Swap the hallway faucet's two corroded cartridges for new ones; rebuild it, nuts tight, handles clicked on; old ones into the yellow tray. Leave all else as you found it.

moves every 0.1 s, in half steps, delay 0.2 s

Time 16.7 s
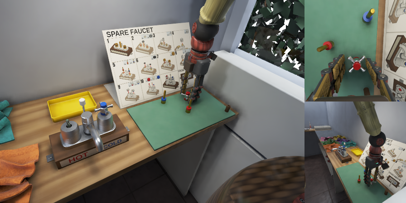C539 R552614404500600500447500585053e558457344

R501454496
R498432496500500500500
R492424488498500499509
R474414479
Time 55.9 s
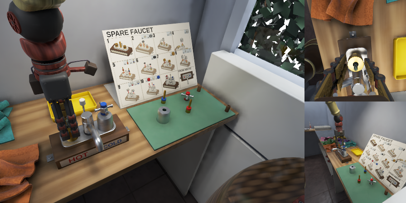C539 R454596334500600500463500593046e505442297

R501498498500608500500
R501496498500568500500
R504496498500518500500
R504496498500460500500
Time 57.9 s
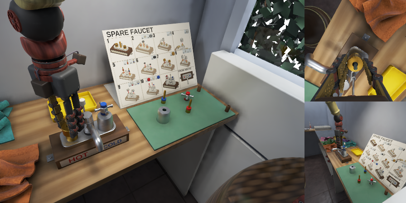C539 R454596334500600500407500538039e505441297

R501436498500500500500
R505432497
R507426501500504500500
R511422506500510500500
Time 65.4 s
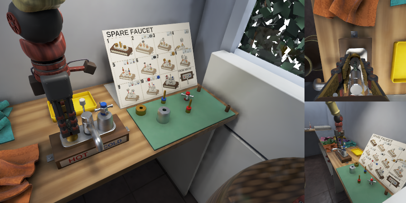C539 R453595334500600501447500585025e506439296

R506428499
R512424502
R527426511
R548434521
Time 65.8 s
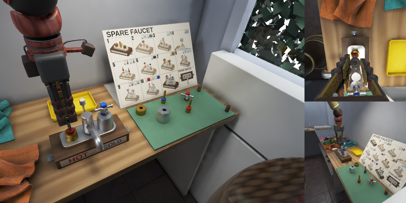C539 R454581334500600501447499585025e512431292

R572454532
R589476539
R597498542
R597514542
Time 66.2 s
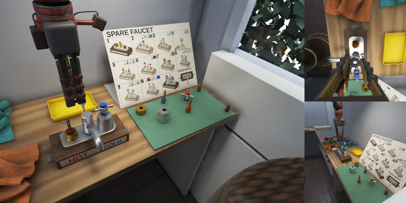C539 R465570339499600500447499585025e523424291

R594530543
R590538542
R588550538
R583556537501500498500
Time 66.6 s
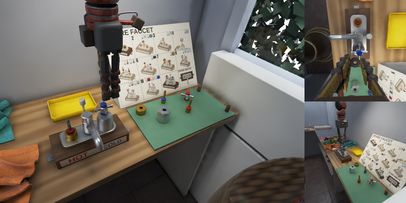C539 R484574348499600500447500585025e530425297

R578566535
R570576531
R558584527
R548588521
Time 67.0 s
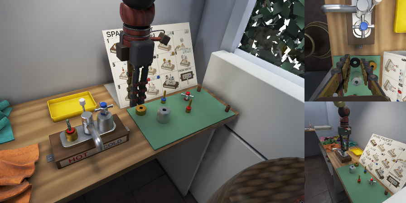C539 R500587356500600499447500585025e533431308

R533586514
R522580508
R510566503
R506552499
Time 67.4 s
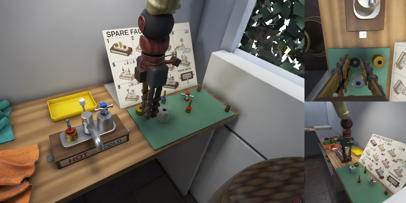C539 R509603360500600499447501585025e533440316

R504536498
R503524500
R503512500
hold
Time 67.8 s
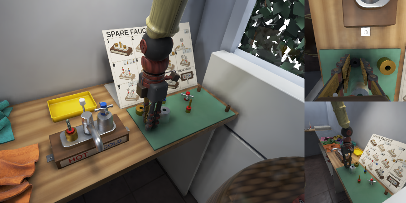C539 R510615360500600500447500585025e530449322

R501500498
hold
R501498498500500500500
hold
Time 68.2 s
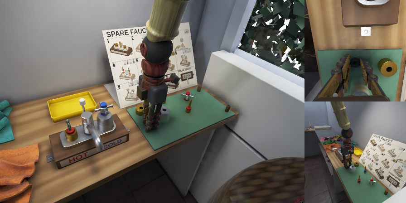C539 R510616361500600500447500585025e530450323

hold
hold
hold
hold
hold
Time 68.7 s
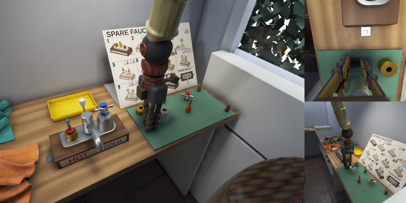C539 R510616361500600500447500585025e530450323

hold
R501496498500500500512
R501498498
R501500498
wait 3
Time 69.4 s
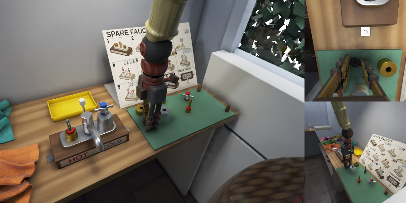C539 R510616361500600500447500585034e530450323

hold
R504478495
R501454496500500500490
R495424496502500501487
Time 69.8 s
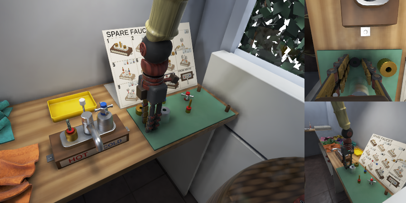C539 R510615360500600499447501585037e530450322

R488406490
R474396484
R459398477
R444406470
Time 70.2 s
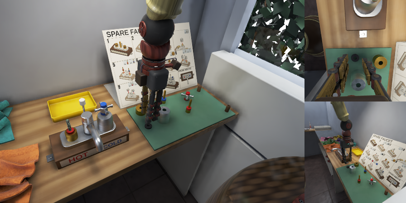C539 R507598359500600500447499585028e533437313

R432414466498500499500
R422424463
R416434458
R411446454
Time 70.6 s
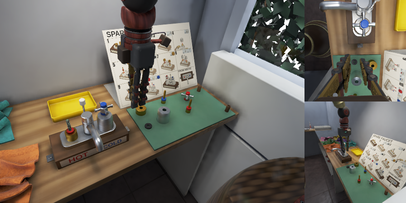C539 R493580353500600501447500585024e531427301

R405456452
R401468451
R399482449
R403502452
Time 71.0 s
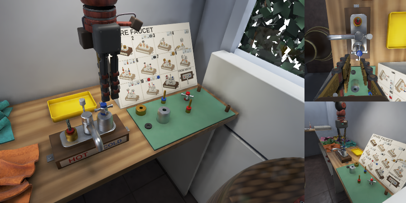C539 R474572343501600501447500585024e525424293

R411522454
R432546463
R452560474
R476566485
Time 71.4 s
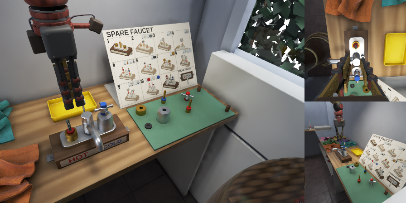C539 R456576335501600500447500585024e514429291

R491562492
R501554496
R503548497
R504538498
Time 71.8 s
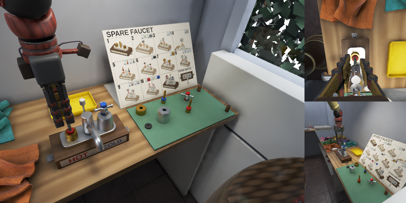C539 R452589333501600500447501585024e507437294

R503528500
R501512498
hold
hold
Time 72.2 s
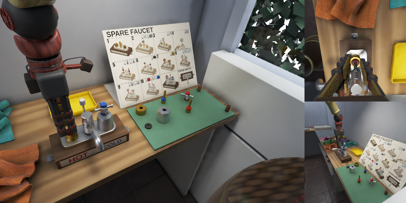C539 R452596333501600500447500585024e504442296

R504496498500500500476
hold
hold
hold
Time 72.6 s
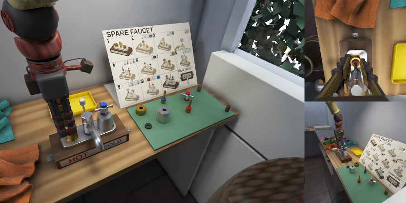C539 R452596333501600500447500585024e504442296

hold
hold
hold
hold
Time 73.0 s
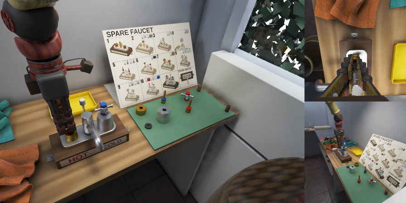C539 R452596333501600500447501585008e504442296

hold
hold
hold
hold
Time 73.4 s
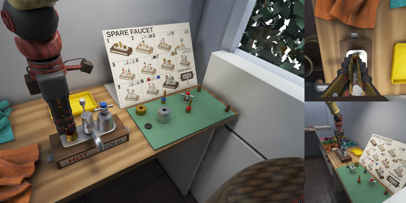C539 R452596333501600500447500585007e504442296

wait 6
R504494498
hold
hold
R504490498
R504486498
R504484498
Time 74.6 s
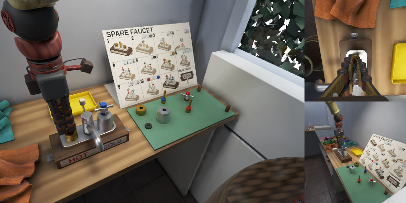C539 R452596333501600500447500585007e504441296

R504480498
R504478498
R504476498
hold
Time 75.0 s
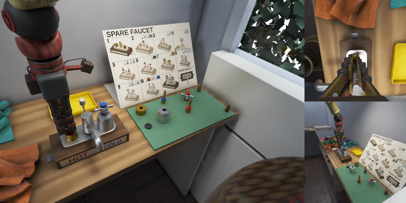C539 R452596333500600500447500585007e505441296

hold
hold
R505476494507500503500
R508476491512500507500
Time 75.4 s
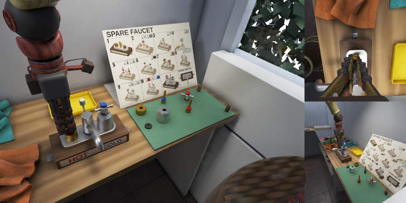C539 R452596333500600500447500585007e505440296

R505476494504500501500
R502478501491502492500
R497480507483502486500
R495480509484500487500
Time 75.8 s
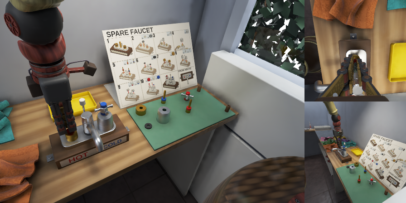C539 R453595333497600504447495584007e507439294

R499482504495500496500
R504480495509500505500
R508480491518500509500
R507478488518500509500
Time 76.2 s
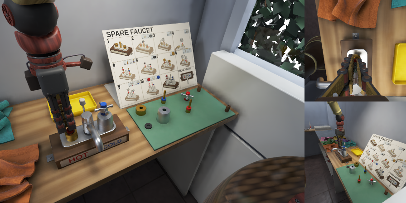C539 R452595333501600498447503585007e505441297

R505480494503500503500
R500480503491500492500
R497482507483502486500
R495482509484502487500
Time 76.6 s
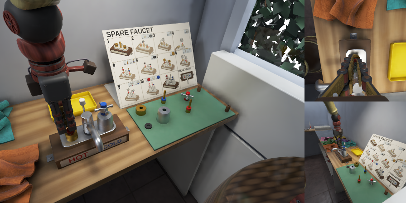C539 R453594333498600502447497585007e506439295

R499482504497500497500
R504480495511500506500
R506478489517500511500
R507478488515500510500
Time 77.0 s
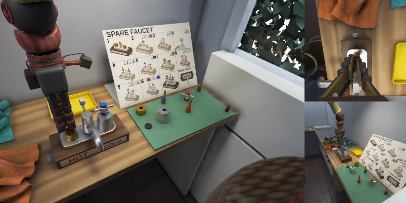C539 R452594333501600498447502585007e505440296

R504480495504500501500
R499480502491500492500
R497480507483500489500
R495482509485500490500
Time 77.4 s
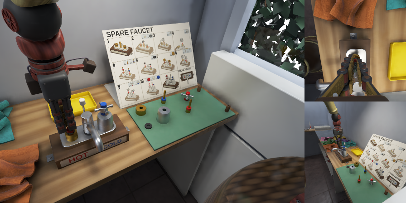C539 R453594333497600504447495585007e507438293

R499482504497500497500
R503480497509500505500
R503480493511500506500
R502480494506500502500
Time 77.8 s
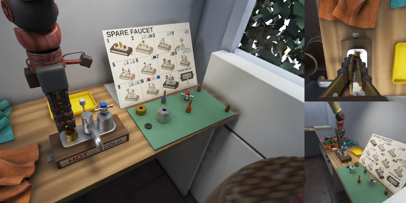C539 R452593334502600496447504585007e505441297

R501482498
hold
R501482498
R504482495506500502500
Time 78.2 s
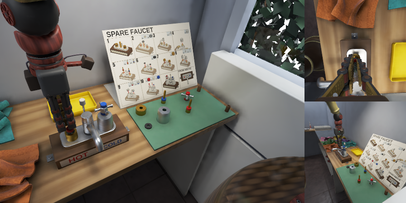C539 R452593333500600500447500585007e506439295

R505480491511500506500
R505482494504500501500
R500482500492500494500
R497482507483500489500
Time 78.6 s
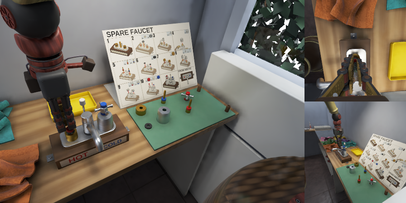C539 R453593332497600505447494585007e507438293

R495484509485500490500
R500484503497500497500
R504484495511500506500
R507482488518500509500
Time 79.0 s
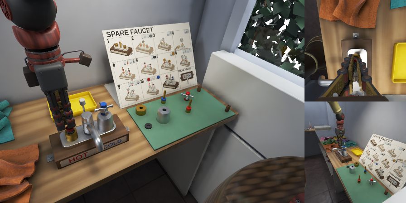C539 R452592334504600494447507585007e505440297

R509482486515500510500
R505484494503500503500
R500486503491500492500
R499488504489500491500
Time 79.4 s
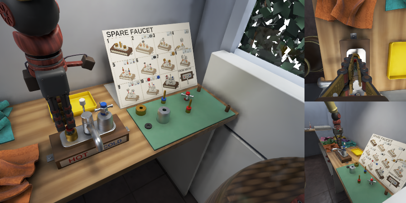C539 R453591332497600505447494585007e508437293

hold
hold
hold
R504486498
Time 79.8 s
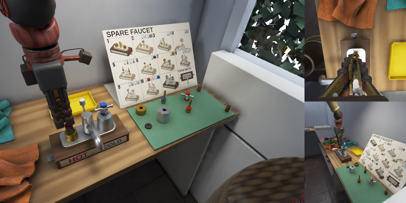C539 R452590333500600500447500585007e506438295

R502476501
R491476518
R478486536
R462496559
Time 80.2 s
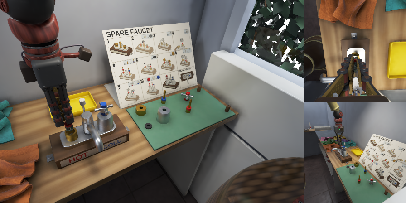C539 R451587334500600500447500585007e507437295

R451504576
R446510585
R445514587
R446520582
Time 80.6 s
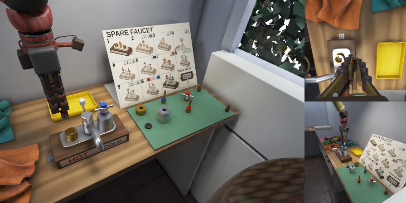C539 R442589349501600499447501585007e502445303

R450526578
R458534564
R469540547
R483540527
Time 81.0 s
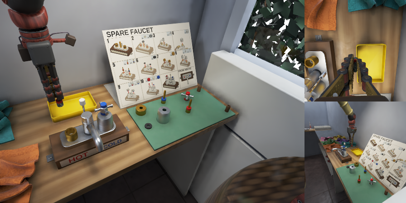C539 R431595366501600499447501585007e495459312

R491534514
R497518503
hold
hold
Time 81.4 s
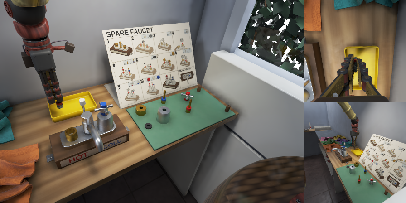C539 R428603370501600500447501585007e492467316

R504496498
hold
hold
hold
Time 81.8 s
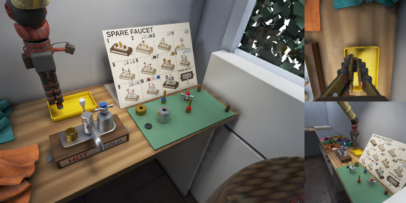C539 R428603370500600500447500585006e492467316

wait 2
R501498498
R501502498
R501506498
R501506498
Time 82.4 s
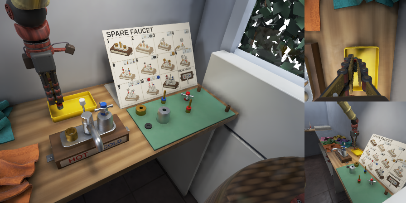C539 R428603370500600500447500585006e492468316

R501506498
R501506498
R504508498
R504506498
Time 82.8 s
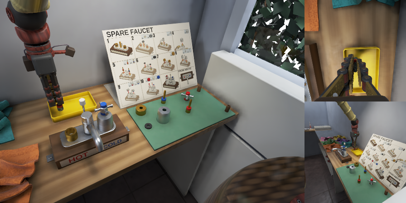C539 R428605370500600500447500585006e491470316

R504506498
R501506498
R503508497
R503506497
